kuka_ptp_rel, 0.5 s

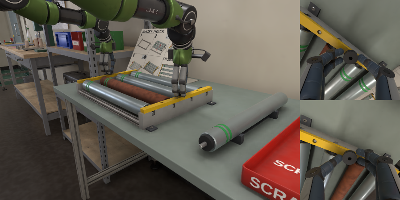R joints -8 3 80 18 -47 151, 526 -130 903, -2 -1 -100, -87 -49 2, 32, tips 0 -26 146, 12 22 146, -12 23 146. L joints 12 4 78 -18 -46 -151, 527 340 903, -2 -1 -100, 84 54 -2, 32, tips 0 26 146, 12 -23 147, -12 -23 147. Torso joints 841. Base. Camera 16 -572 1111, 61 72 -34, 76 -65 -3

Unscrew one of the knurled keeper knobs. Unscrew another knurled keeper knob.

R: PTP_REL {A1 -0.08, A2 -0.13, A3 0.22, A4 -0.13, A5 -0.03, A6 0.15}
R: GRIP(8.2)
R: SET_thumb({thumb_x 0.0, thumb_y 36.3, thumb_z -16.3})
R: SET_index({index_x 0.0, index_y -25.1, index_z -11.4})
R: SET_middle({middle_x 0.0, middle_y -23.5, middle_z -10.6})
L: PTP_REL {A1 0.10, A2 -0.04, A3 -0.03, A4 0.12, A5 0.13, A6 -0.13}
L: GRIP(8.9)
L: SET_thumb({thumb_x 0.0, thumb_y -35.6, thumb_z -17.9})
L: SET_index({index_x 0.0, index_y 29.5, index_z -11.4})
L: SET_middle({middle_x 0.0, middle_y 28.5, middle_z -12.0})
SET_base({forward 0.1, left -0.1, turn_left -0.05})
